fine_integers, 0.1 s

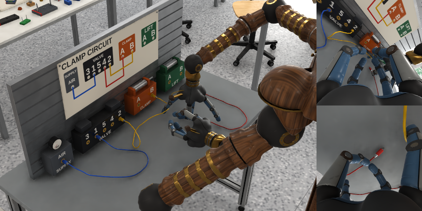R 642 -158 28, 0 0 -100, 43 -90 0, 2, tips 0 -11 162, 126 0 172, 0 10 161, -130 0 170. L 588 26 146, 98 -15 -10, 10 4 99, 31, tips 0 25 179, 25 0 179, 0 -25 179, -25 0 179. Base. Camera -217 1160 1286, 50 -62 -61, -78 -63 0
64186,-15753,2826,-30602,-6922,10,183,0,-1110,16234,12588,44,17190,-4,1033,16146,-12975,42,16993,58839,2551,14636,13098,11973,10151,3073,0,2503,17915,2515,-4,17886,25,-2530,17870,-2470,-28,17906,0,0,0

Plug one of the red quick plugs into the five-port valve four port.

65557,-13660,5117,-30467,-7473,24,2526,0,-2202,16265,14256,44,15995,39,2177,16247,-14451,42,15863,60894,3709,14618,12386,12285,7479,3079,0,2509,17914,2521,-5,17882,20,-2573,17926,-2464,-25,17910,-17,-2,-1
